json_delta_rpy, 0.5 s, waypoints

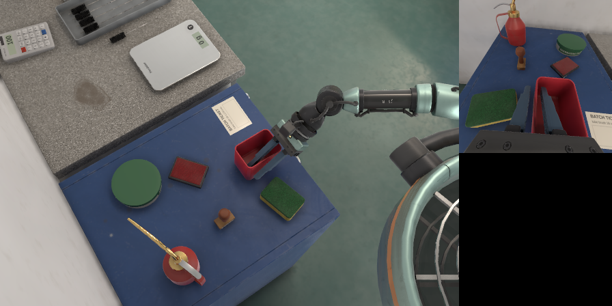R 507 223 61, 0 77 -64, 100 -1 0, 21. Camera 235 485 1020, 33 -22 -92, -55 -83 0

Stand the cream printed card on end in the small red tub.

{"arm": {"position": {"x": 0.8, "y": -17.5, "z": 26.0}, "rotation": {"roll": 0.1, "pitch": 0.0, "yaw": -0.1}, "grip": 0.27}}
